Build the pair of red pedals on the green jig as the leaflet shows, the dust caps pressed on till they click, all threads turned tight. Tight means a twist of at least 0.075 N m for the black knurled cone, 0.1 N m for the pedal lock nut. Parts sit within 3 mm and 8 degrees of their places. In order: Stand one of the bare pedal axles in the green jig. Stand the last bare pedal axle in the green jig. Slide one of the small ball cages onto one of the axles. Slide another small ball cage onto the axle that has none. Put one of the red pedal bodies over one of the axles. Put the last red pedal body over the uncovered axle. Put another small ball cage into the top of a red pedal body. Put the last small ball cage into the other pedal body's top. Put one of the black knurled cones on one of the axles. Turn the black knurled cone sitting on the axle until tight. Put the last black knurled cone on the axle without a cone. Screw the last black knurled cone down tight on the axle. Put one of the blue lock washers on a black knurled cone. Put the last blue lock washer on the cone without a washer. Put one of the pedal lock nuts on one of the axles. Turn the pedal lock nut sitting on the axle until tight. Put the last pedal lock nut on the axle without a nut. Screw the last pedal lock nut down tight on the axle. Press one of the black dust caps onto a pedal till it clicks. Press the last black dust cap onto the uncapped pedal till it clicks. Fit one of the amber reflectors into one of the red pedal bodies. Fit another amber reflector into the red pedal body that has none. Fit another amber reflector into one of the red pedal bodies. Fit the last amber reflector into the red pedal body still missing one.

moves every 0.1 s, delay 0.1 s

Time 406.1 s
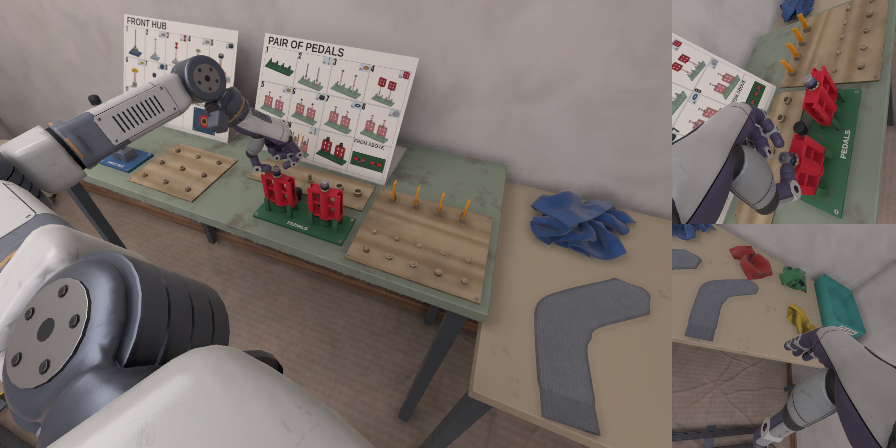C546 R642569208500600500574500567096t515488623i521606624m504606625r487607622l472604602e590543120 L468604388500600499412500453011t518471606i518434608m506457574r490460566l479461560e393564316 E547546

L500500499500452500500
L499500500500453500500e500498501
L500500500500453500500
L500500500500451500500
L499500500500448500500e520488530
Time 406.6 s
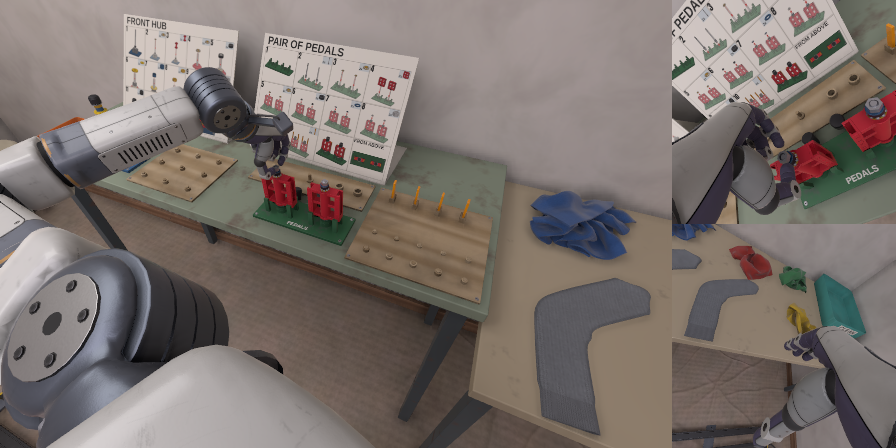C546 R642569208500600500574500567096t515488623i521606624m504606625r487607622l472604602e590543120 L468604388500600500478500402011t518471606i518434608m506457574r490460566l479461560e394562319 E547546

L500500500500445500500
L500500500500445500500
L500501499499445501500
L500500499499445501500
L500500499499448501500
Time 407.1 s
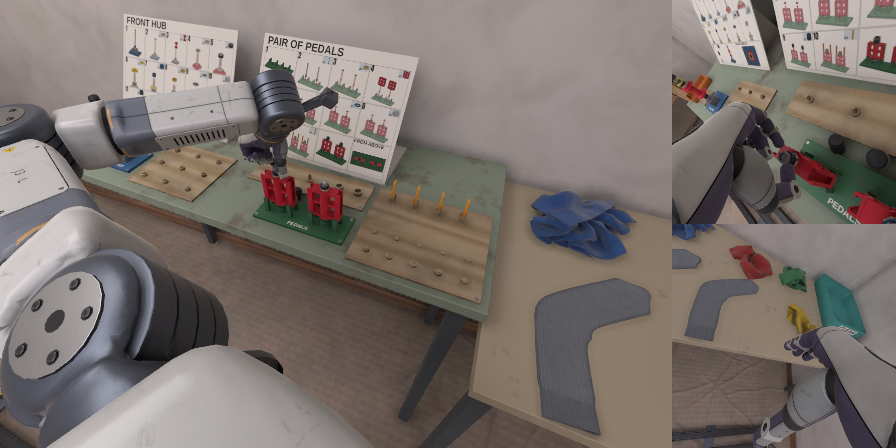C546 R642569208500600500574500567096t515488623i521606624m504606625r487607622l472604602e589543120 L467604387501600500569499428011t518471606i518434608m506457574r490460566l479461560e410553337 E547546

L501500499499453501500e534484524
Re498496499 L501500499498460501500t500495500i500505500e528482518
L500499500499472500500
L499499500500484500500i501505500e511490505
L499500499500493500500i501505500
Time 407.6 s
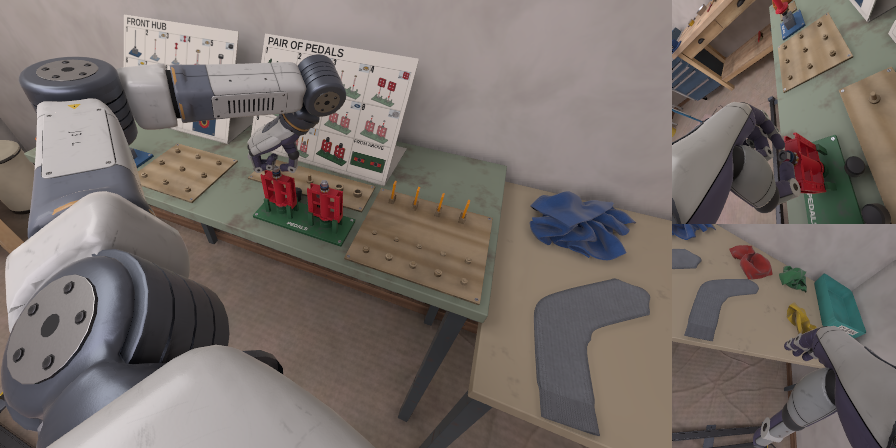C546 R642570208500600500574500567096t515488623i521606624m504606625r487607622l472604602e589543119 L468604387500600500599500489005t518467606i518438608m506457574r490460566l479461560e422546345 E547546

L500499500i501505500
Lt500499500i500505500
Lt501494496i501507495r500500499l500500499
L500501500499505500500t502481488i503517487m500500497r500500497l500500497
L500501500500524500500t504472479i506525478
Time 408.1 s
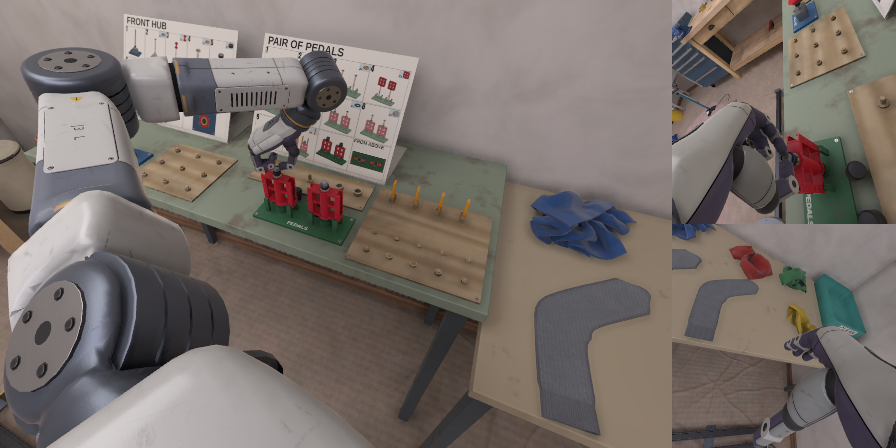C546 R642569208500600500574500567096t515488623i521606624m504606625r487607622l472604602e589543119 L468604387500600500600500491002t518466606i519443608m506457573r490460565l479461559e422545345 E547546

L500501501500543500500t504471478i506526477m500500497r500500497
L499501501500553500500t504469477i506528476m500500497r500500497l501499498
L499501501500554500500m500500497l501499498
L499501501501555500500t504470476i507529475m500500497r500500497l501499498
L499502501501555500500m500500497r500500497l500500498
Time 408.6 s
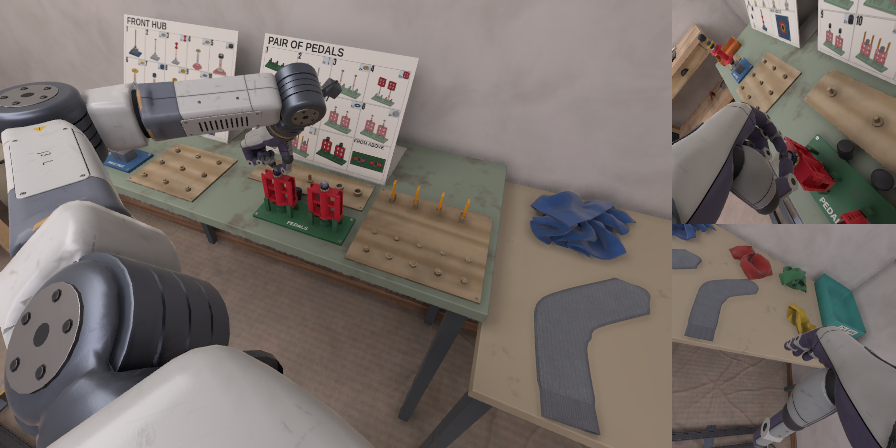C546 R642569208500600500574500567096t515488623i521606624m504606625r487607622l472604602e589543120 L468604388500600499556499417001t518465607i519441608m506456568r490460561l479460555e405557333 E547546

L499502501500556500500
L500502501500555500500m500500497r500499497l500500498e474524462
L500502501501554499500
L500503501501552499500e486506476
L500502501501549499500m500499498r499499499l500499499e490492486
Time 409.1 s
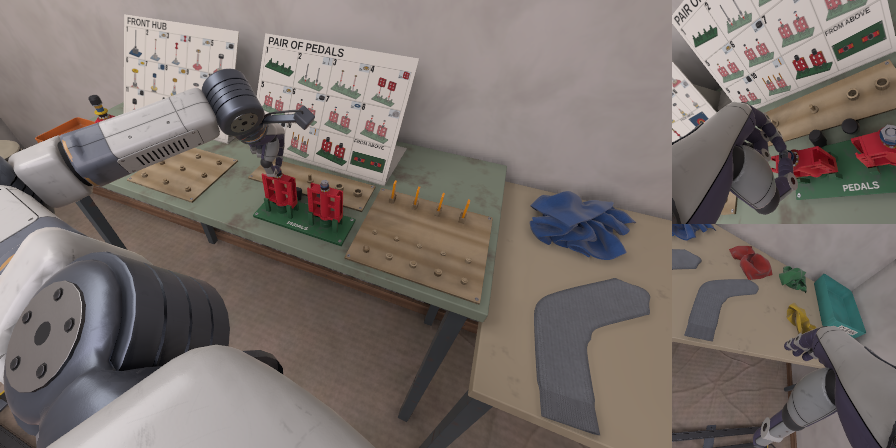C546 R642570208500600500574500567096t515488623i521606624m504606625r487607622l472604602e589543120 L468604388500600499462499408001t518464606i518441608m506456564r490459557l479460552e393566316 E547546

L501502501500546499500
L501502501500546499500
L501502501500547499500i508530474r500498499l500499499
L501502501500549500500e512497519
L501502501500552500500
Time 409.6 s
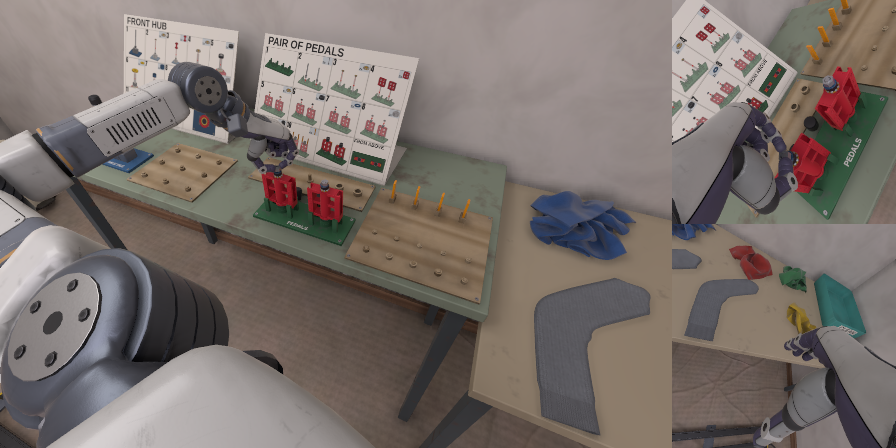C546 R642569208500600500574500567096t515488623i521606624m504606625r487607622l472604602e589543120 L468604388500600499409500460001t518464606i518441608m506455563r490457556l478458551e395563320 E547546

L501502500500553499500
L502502500500554499500
L501502499500555500500
L501502499500555500500
L501502499499555500500
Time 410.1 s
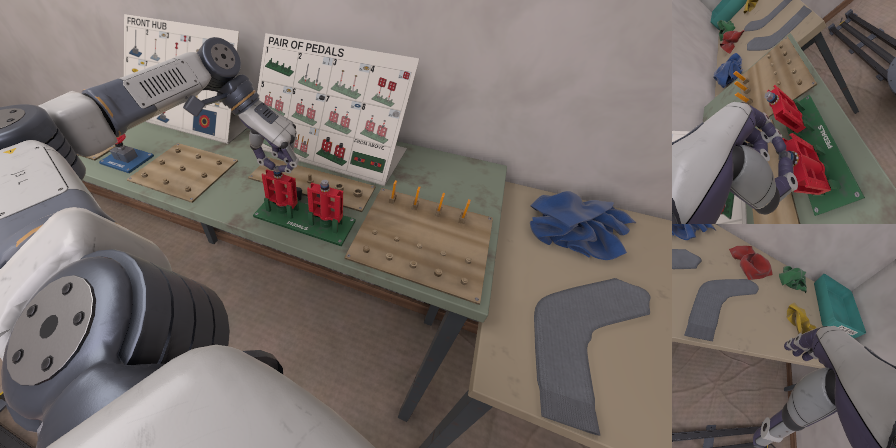C546 R642569208500600500574500567096t515488623i521606624m504606625r487607622l472604602e589543120 L468604388500600501415500553001t518464606i518441608m506455563r490457556l478458551e410553337 E547546

L501502499499555500500
L501502499500555501500e539485524
L500502499500555501500
L499502499500554501500
L499502499499554501500e521490509
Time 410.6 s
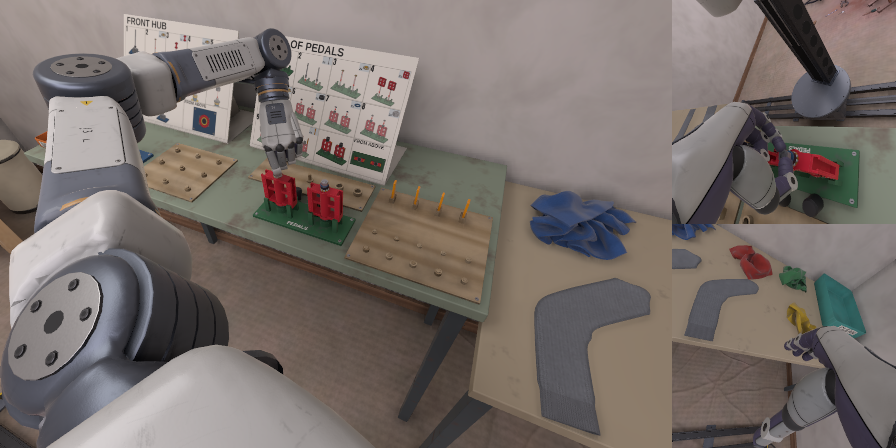C546 R642569208500600500574500567096t515488623i521606624m504606625r487607622l472604602e589543120 L468604387500600501507499600001t518464606i518441608m506455563r490457556l478458551e427546348 E547546

L499502499499549501500e515486505
L499502499499533500500
L499502500500517500500t502481487i505521486
Lt500496498i501504498
Lt500502500i500498500
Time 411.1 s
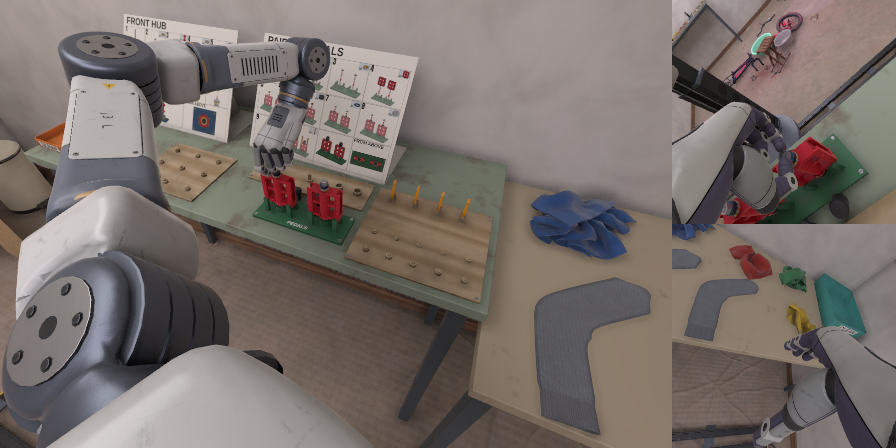C546 R642569208500600500574500567096t515488623i521606624m504606625r487607622l472604602e589543120 L468604387501600500556499583001t518465606i518441608m506455563r490457556l478458551e431542349 E547546

L500502500t500504500i499496500
Lt500508501i499492500m500500502r500501501l500501501
Lt500508502m500501506r500501502l500500503
Lt500504500i500497500r500502506l500501504
Lt499500499m500500506r500501504l501502506
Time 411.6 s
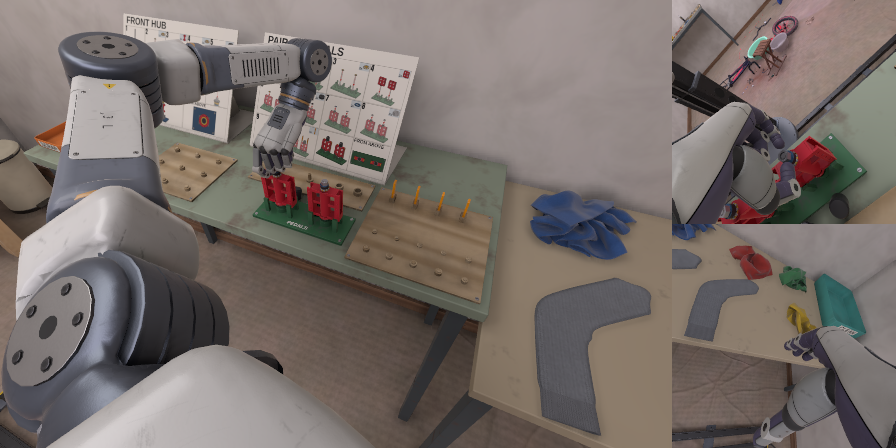C546 R642569208500600500574500567096t515488623i521606624m504606625r487607622l472604602e589543119 L468604387500600500556500583013t518473607i517434608m506456567r490458557l478458553e431543349 E547546

L500500500500492500500i500501500m500500506r500502506e501496500
L501500501500472500500r500501505l500501502
L501500501500454500500m500500503l500500502
L500500501499447500500
L499500501499446500500r500500501
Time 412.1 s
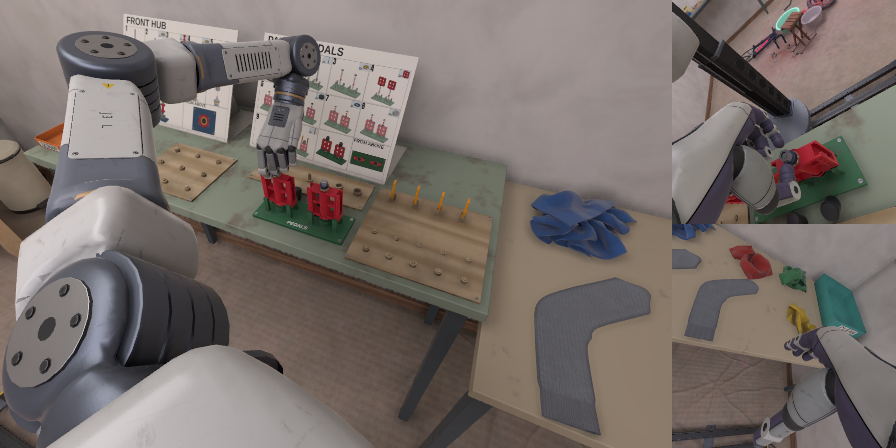C546 R642569208500600500574500567096t515488623i521606624m504606625r487607622l472604602e589543120 L469604387500600500512500599011t517472606i517434608m506456574r490460565l478460558e428544348 E547546

L500500501500447499500
L500500501501446500500l501501501
L499499500500445500500
L499500500500446499500
L499500501501446499500
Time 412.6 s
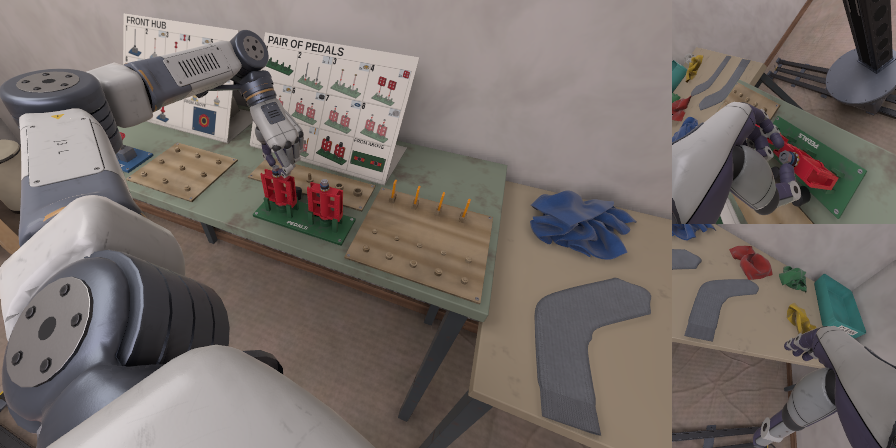C546 R642569208500600500574500567096t515488623i521606624m504606625r487607622l472604602e589543120 L469604388500600499418500557011t517472606i517434608m506456574r490460566l479461560e409553337 E547546

L499500501501446500500
L499499500500446500500e469526462
L500499500500447500500
L500500500501448499500
L499500500501450500500e484507475
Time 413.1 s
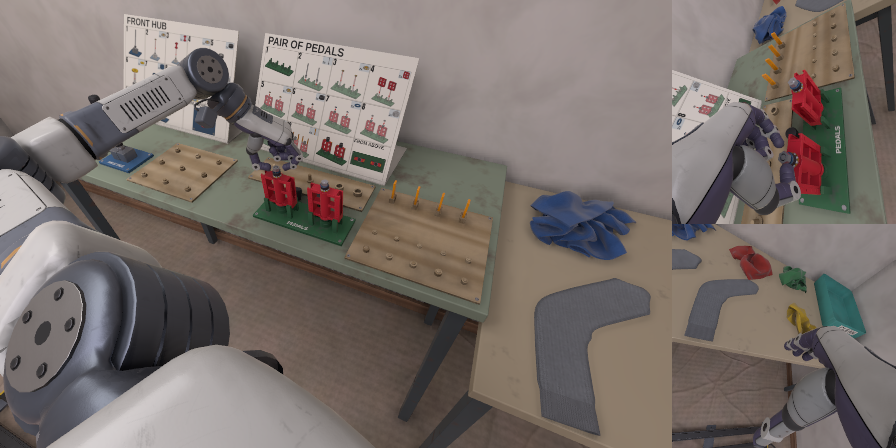C546 R642569208500600500574500567096t515488623i521606624m504606625r487607622l472604602e589543119 L468605388500600499407499464011t517472606i517434608m506456574r490460566l479461560e395564319 E547546

L499499500500452500500
L500499500500453500500e494499491
L499500499500452500500
L500500500500453500500e505496509
L500501500500451500500
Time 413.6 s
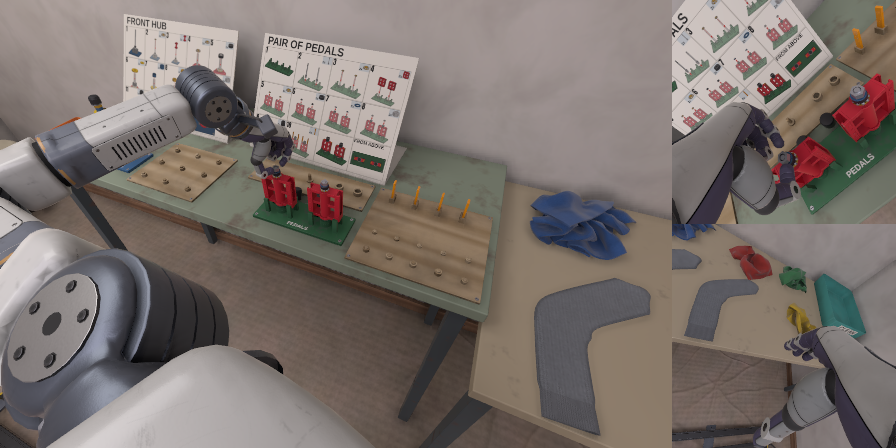C546 R642569208500600500574500567096t515488623i521606624m504606625r487607622l472604602e589543120 L468605388500600499466499406011t517472606i517434608m506456574r490460566l479461560e393564316 E547546

L500500500500448500500
L499500500500446500500
L500500500500445501500
L500501499499445501500
L500501499499445501500
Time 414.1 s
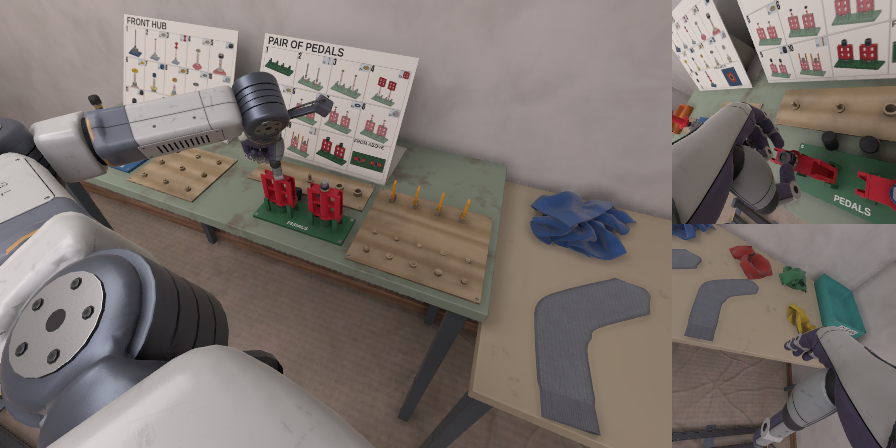C546 R642569208500600500574500567096t515488623i521606624m504606625r487607622l472604602e589543120 L468604388501600500550500414011t517472606i517434608m506456574r490460566l479461560e405555333 E547546

L500500499499447501500
Re499500500 L500500499499450501500e536484527
L500500499499455501500t501495500i501506499e532482520
L500498500499469501500
L500499499499483500500t500496500e512490506
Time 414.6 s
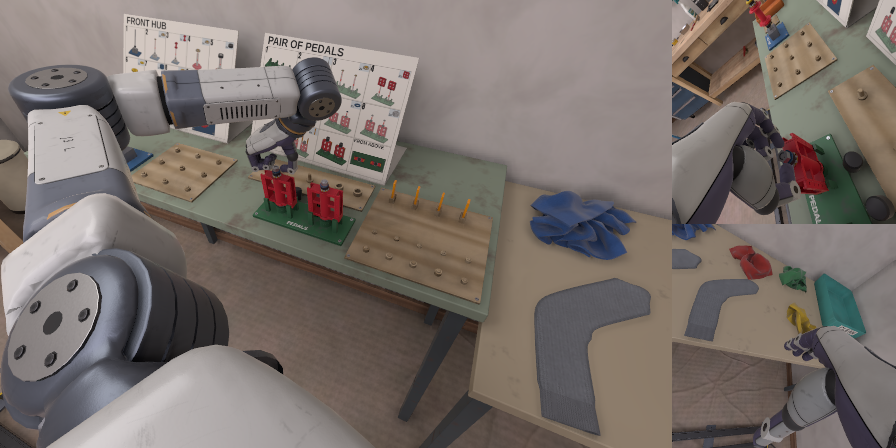C546 R642569208500600500574500567096t515488623i521606624m504606625r487607622l472604602e589543119 L468604387500600501599500483008t518470606i518437608m506456574r490460566l479461560e421547345 E547546

L500500499499493500500i501505500
hold
Lt500498500i500505500
Lt501494496i501507496r500500499l500500499
L500501500500504500500t502481489i503517488m500500497r500500497l500500498
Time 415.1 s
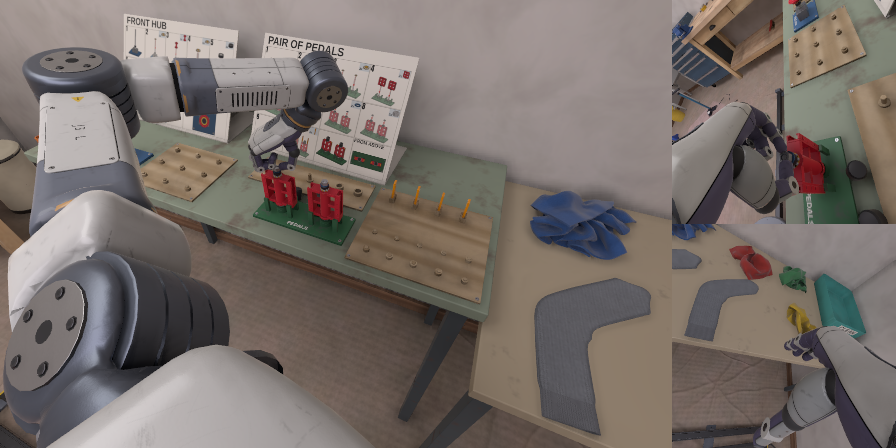C546 R642569208500600500574500567096t515488623i521606624m504606625r487607622l472604602e589543120 L468604387500600500600500493002t517467607i519443608m506456574r490460566l479461560e423545345 E547546

L499501501500522500500t504472479i506525478l501500497
L499501501500542500500t504471478i506526477m500500497r500500497
L499501500500552500500t505469476i507528475m500500497r500500497l501499497
L499502501500555500500m500500497r500500497
L499502502500555499500m500500497r500500497l500500498
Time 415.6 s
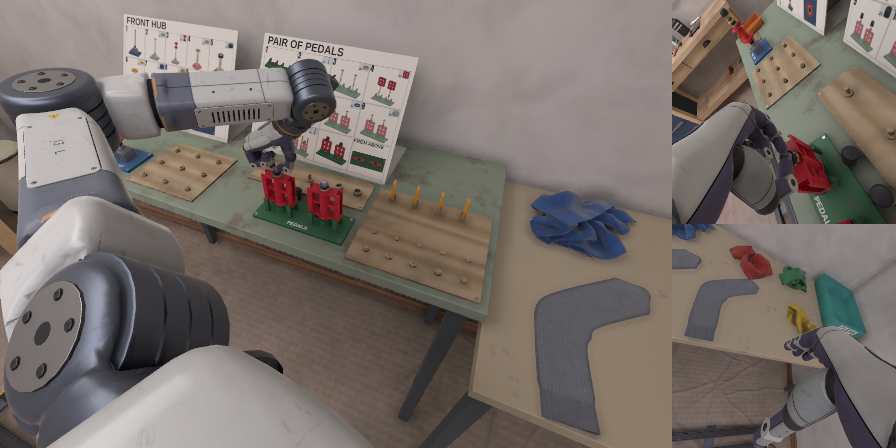C546 R642569208500600500574500567096t515488623i521606624m504606625r487607622l472604602e589543120 L468604387500600499579500438001t518465606i519442608m506456569r490460562l479461556e410553337 E547546

L499502501500555500500m500500497r500500497l500500498
L500502501501555500500
L500502501501554500500m500500497r500499498l500499498
L500502501500554499500e479520466
L500503501500553499500e484507474
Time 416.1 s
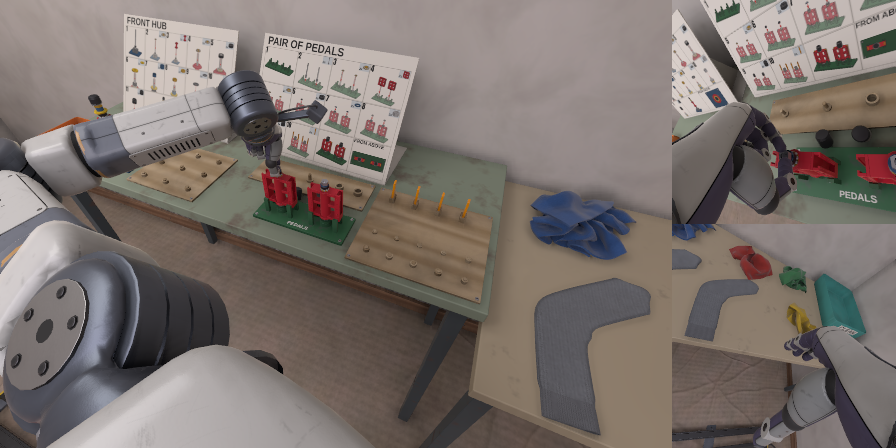C546 R642569208500600500574500567096t515488623i521606624m504606625r487607622l472604602e589543120 L468604388499600499491499400001t518464606i518441608m506456565r490460558l479460553e394566318 E547546

L500502501501549499500t505471477i508530474m500499498r499499499l500499499e490493485
L500502501501547499500
L501502501500546499500
L501502501500547499500r500499499l500499499
L501502501500548500500e513496521
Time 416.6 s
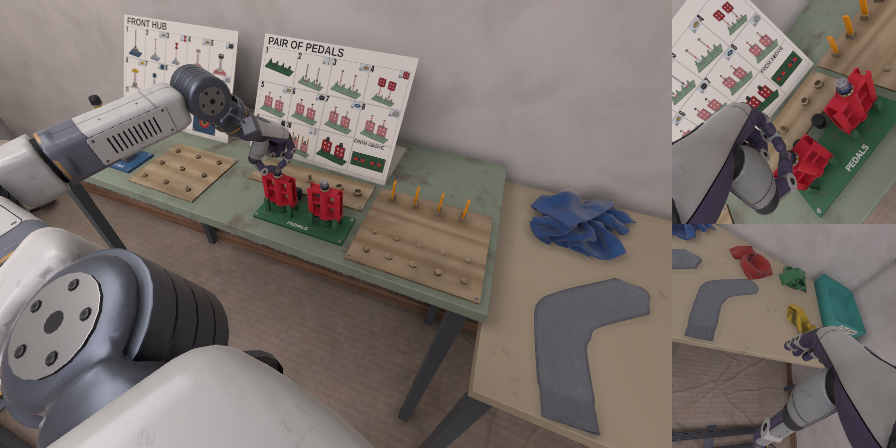C546 R642569208500600500574500567096t515488623i521606624m504606625r487607622l472604602e589543120 L468604388500600500413500451001t518464606i518441608m506455563r490459557l478459552e393563317 E547546

L502502501500551500500
L502502500499553500500
L502502500499554499500
L501502499499555499500
L501502499500556500500
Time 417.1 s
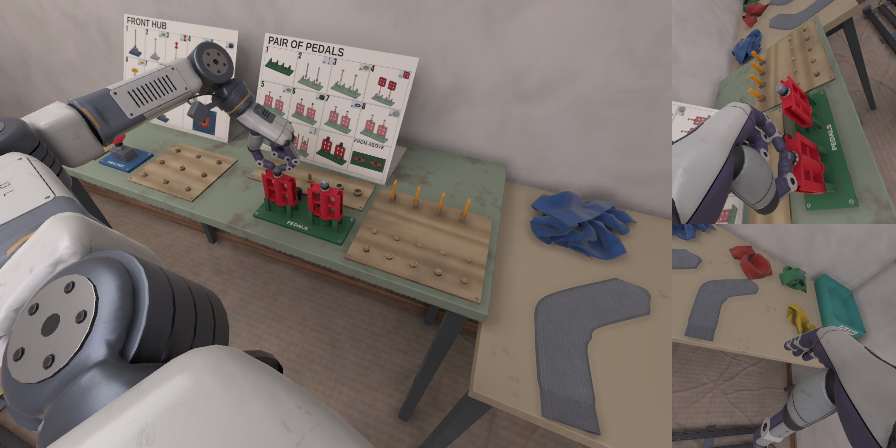C546 R642569208500600500574500567096t515488623i521606624m504606625r487607622l472604602e589543120 L468604388500600500406500533001t518464606i518441608m506455563r490458556l478458551e406555333 E547546

L501502499500555500500
L501502499499554500500e541482528
L500502499499554501500
L500502499500555501500
L500502499500554501500e528490514
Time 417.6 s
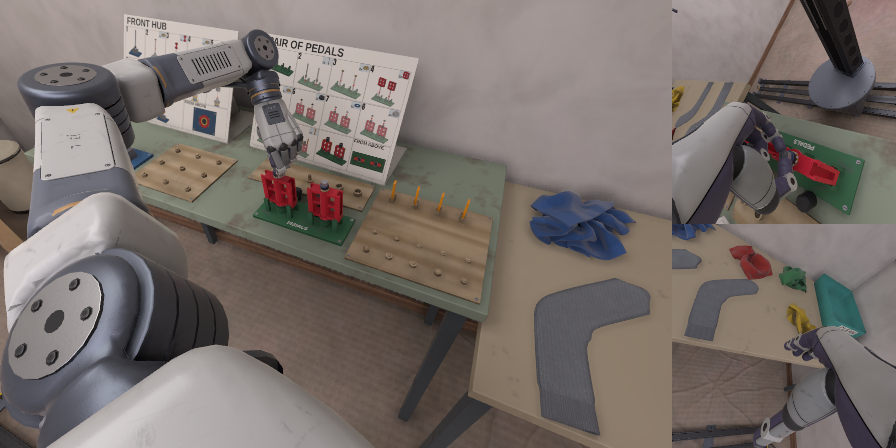C546 R642570208500600500574500567096t515488623i521606624m504606625r487607622l472604602e589543120 L469605387501600501476500597001t518464606i518441608m506455563r490458556l478458551e425547347 E547546

L499502499499555501500
L499502499499550501500e515487505
L499502499499534501500
L499502500500518500500t503480487i505522485r500499500
L499502500500508500500t500495497i501506497r500499500
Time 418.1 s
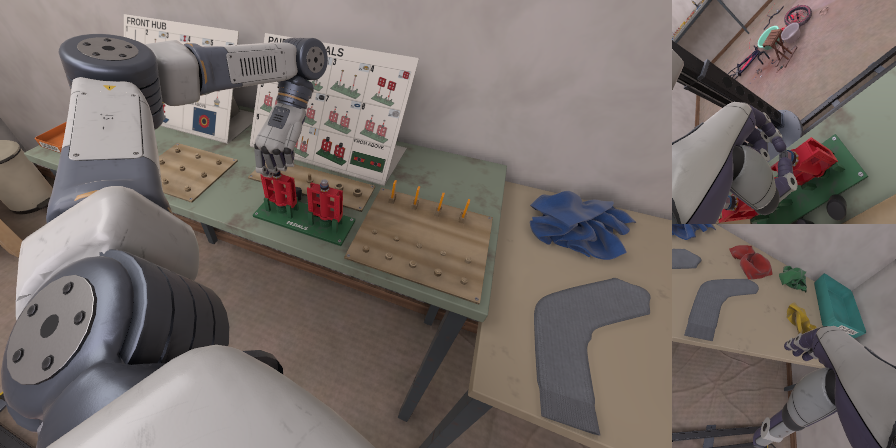C546 R642569208500600500574500567096t515488623i521606624m504606625r487607622l472604602e589543120 L468604387500600500552500585001t518464606i518441608m506455563r490458556l478458551e431543350 E547546

Lt500501500i500499500r500501500
Lt500503500i499496500r500501500
Lt500507501i499493500m500500501r500501501l500500501
Lt500508502i499493500m500501505r500501504l500502504
Lt500504500i500497500m500500506l500501503
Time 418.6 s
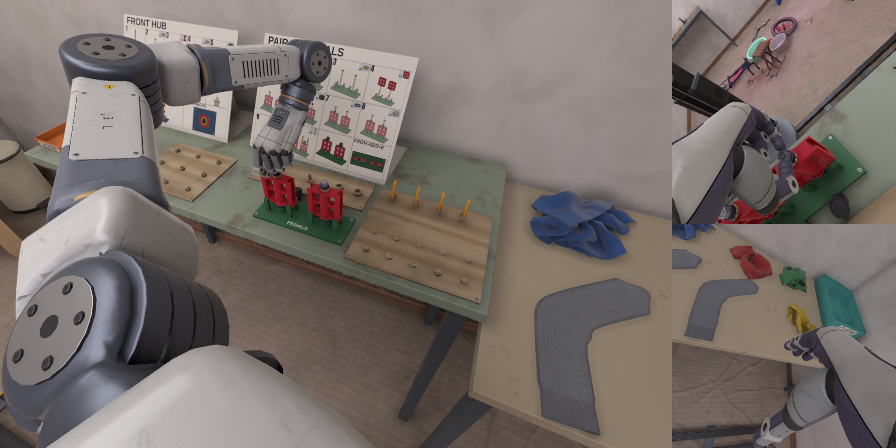C546 R642569208500600500574500567096t515488623i521606624m504606625r487607622l472604602e589543119 L468605387500600500556500583011t517471607i517435608m506456564r490459558l478459552e431543349 E547546

Lm500500506r500501507l501502505
L501500500500493500500t500499499m500500506l500500503e501497500
L501500501500473500500t500499500m500501505r500500504l500500503
L501500501500455500500r500500502l500500502
L500500501499447500500m500500502r500500502
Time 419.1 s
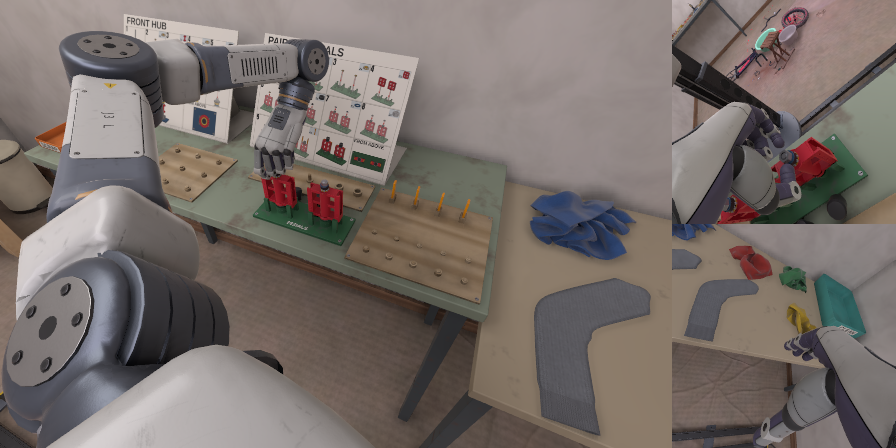C546 R642569208500600500574500567096t515488623i521606624m504606625r487607622l472604602e589543120 L468605387500600500533500594011t517472606i518435608m506456573r490460565l478460557e430544349 E547546

L500500501500446499500m500500501
L500500501500446500500l501500501
L500499501500446500500
L500499501500447500500l501501501
L499500500500446499500
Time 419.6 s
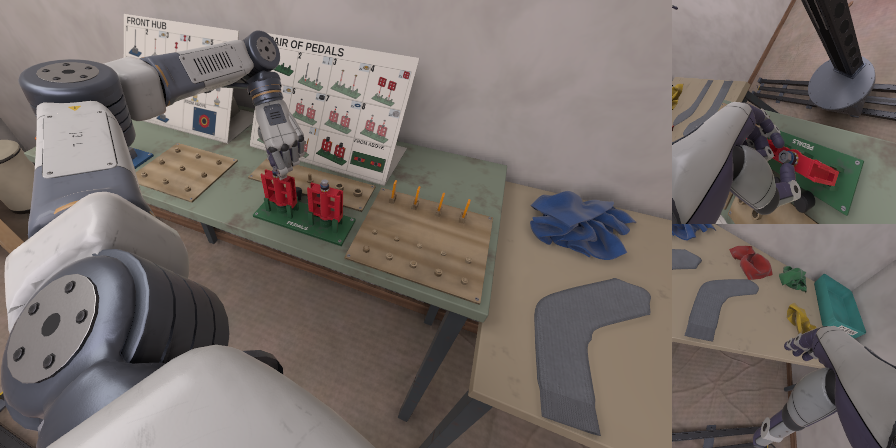C546 R642569208500600500574500567096t515488623i521606624m504606625r487607622l472604602e589543119 L469605388499600500440500580011t517471607i518435608m506457574r490460566l479460559e414551340 E547546

L499500500501446499500
L499500501501446500500e464527463
L499500501500446500500
L500500500500446499500
L499499500501448500500e478516467
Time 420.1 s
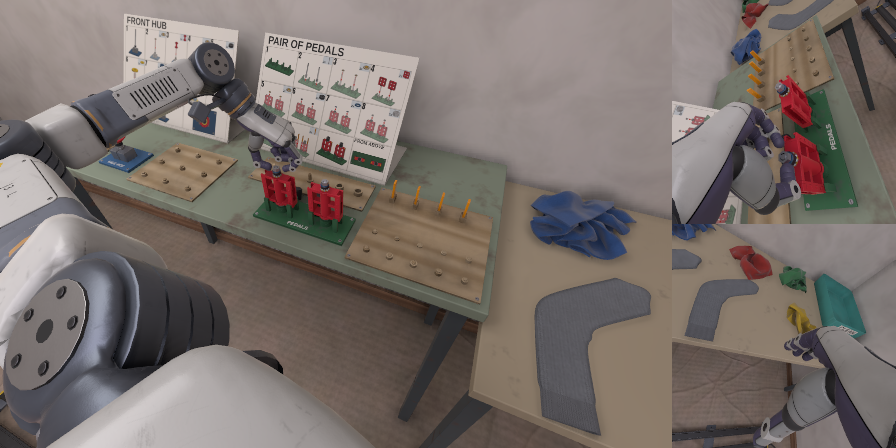C546 R642569208500600500574500567096t515488623i521606624m504606625r487607622l472604602e589543119 L468605388500600499400500494011t517471607i518435608m506457574r490460566l479461559e397562322 E547546

L499499499501450500500
L500500499500453500500
L500500499500453500500e494500490
L499500500500454500500
L499500501500453499500
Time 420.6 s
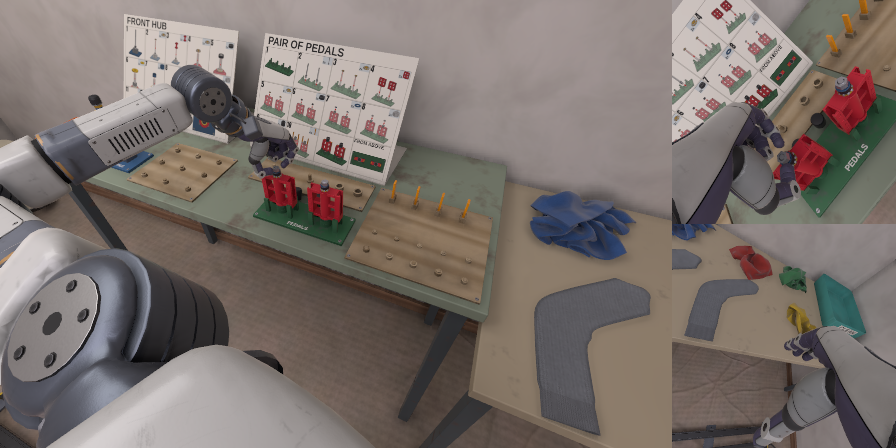C546 R642570208500600500574500567096t515488623i521606624m504606625r487607622l472604602e589543119 L468605388500600500448499414011t517471607i518435608m506457574r490460566l479461559e392564315 E547546

L499501500500452500500e509493516
L500500500500449500500
L500499500500446500500
L500500500500445501500
L500500499499446501500
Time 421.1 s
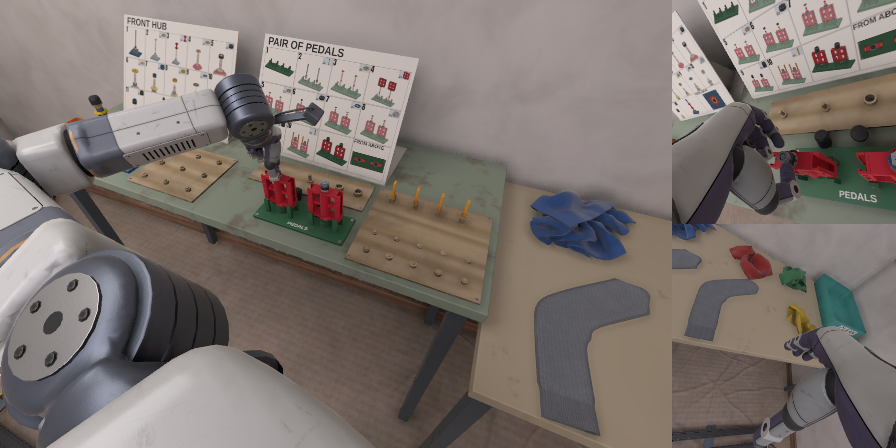C546 R642570208500600500574500567096t515488623i521606624m504606625r487607622l472604602e589543119 L467605388501600500538500407011t517471607i518435608m506457574r490460566l479461559e401558328 E547546

L500500499499445501500
L500500499499446501500
L501500499499448501500
Re499500500 L501500499499453501500t500495500i500505500e533483522
L500500499499467501500
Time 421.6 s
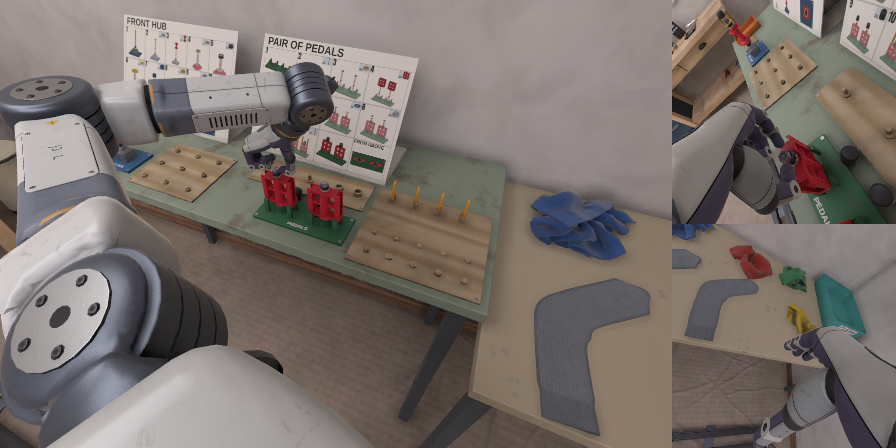C546 R642570208500600500574500567096t515488623i521606624m504606625r487607622l472604602e589542119 L468605387501600501595500468011t517471607i518435608m506457574r490460566l479461559e419549344 E547546

L500498500499481500500i500506500e512488506
L500500499499492500500i501506500
Lt500499500i501506500
Lt500501500i500501499
Lt501489493i502512492m500500498r500500498l500500499
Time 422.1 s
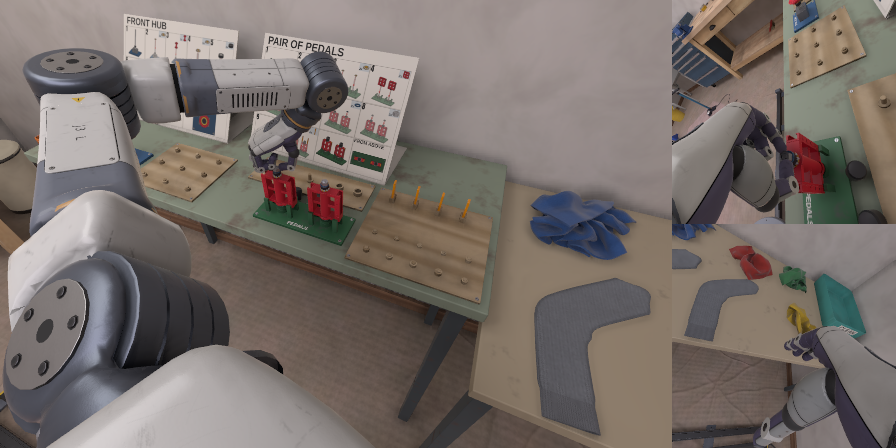C546 R642569208500600500574500567096t515488623i521606624m504606625r487607622l472604602e589542120 L468604387500600500600500494003t517467607i518442609m506457574r490460566l479461559e423546345 E547546

Lt503477485i505521483m500500497r500500497l500500497
Lt505471478i507526477m500500497
L499501500500514500500m500500497r500500497l501500497
L499501501500535500500t505469476i508529476m500500497r500500497l501499498
L499501501500549499500m500500497r500500497l501499498
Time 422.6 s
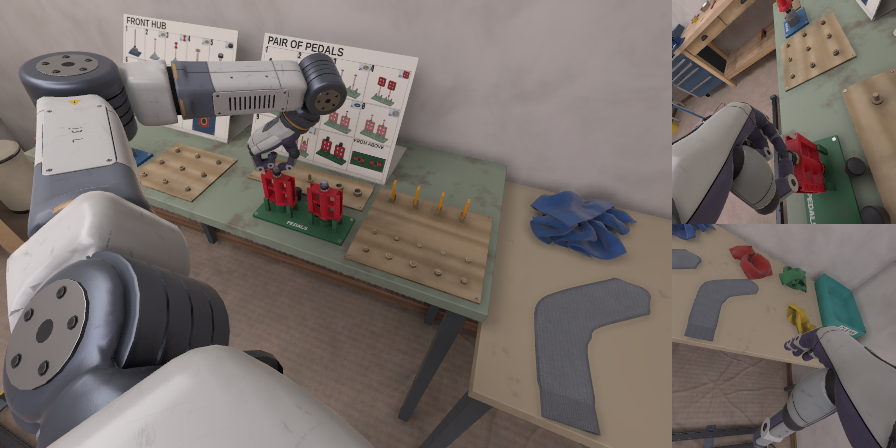C546 R642569208500600500574500567096t515488623i521606624m504606625r487607622l472604602e589542119 L467604387500600500596500471001t518465606i518442608m506456570r490460562l479461556e418548343 E547546

L499502501500554499500i508529475m500500497r500500497l500500498
L499503501500555500500i508530474m500500497r500500497l500500498
L499503501500554500500
L500503501501555500500m500500497r500499498l500499498
L500503501501555500500
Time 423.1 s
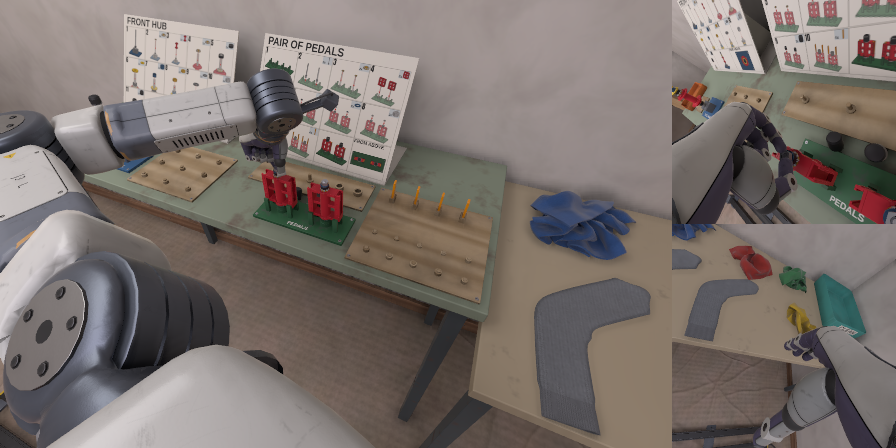C546 R642569208500600500574500567096t515488623i521606624m504606625r487607622l472604602e589542120 L468604388500600499529499404001t518465607i518442608m507456565r491460558l479460553e400560327 E547546

L500503501501554500500e477522464
Re501503500 L500503501500553500500t505471476m500499498r499499499l500499499
L500503502500551499500e487495481
L501503501500549499500e491481490
L501503501500546499500r500499499
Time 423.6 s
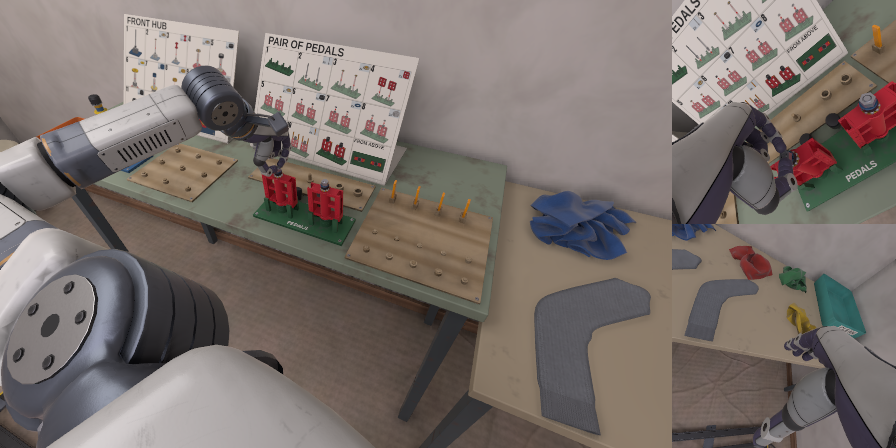C546 R642569208500600500574500567096t515488623i521606624m504606625r487607622l472604602e589543120 L468604388499600499440499420001t518465607i518441608m507455563r490459557l478459551e392562315 E547546

L501503501500545499500
L500503501500545499500
L501503500500548499500
L501503500500552500500
L501503500500554500500
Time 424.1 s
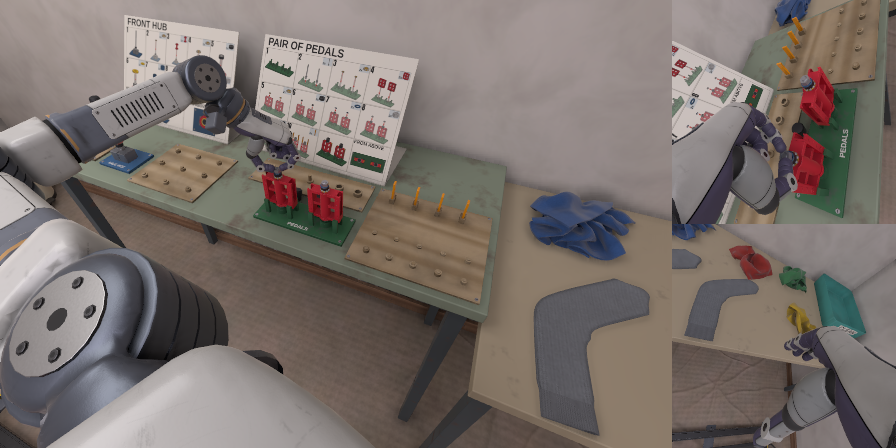C546 R642570208500600500574500567096t515488623i521606624m504606625r487607622l472604602e589543120 L468605388500600500400500492001t518464606i518441608m507455562r490458556l478459551e397559324 E547546

L501503500500555500500
L501503499499555500500
L501503499499555500500
L501503499499554500500
L500503499500555500500
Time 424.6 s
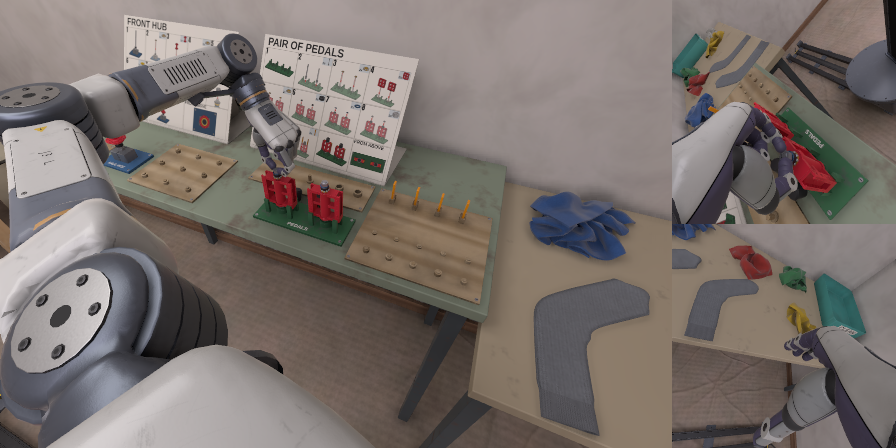C546 R642570208500600500574500567096t515488623i521606624m504606625r487607622l472604602e589543120 L469605388500600500438500579001t518464606i518441608m507455562r490458556l478459551e415551341 E547546

L500503499500555501500
L500503499500554501500e532491517
L499503499499554501500
L499503499499554501500e520486508
L499503500499543501500e513484504
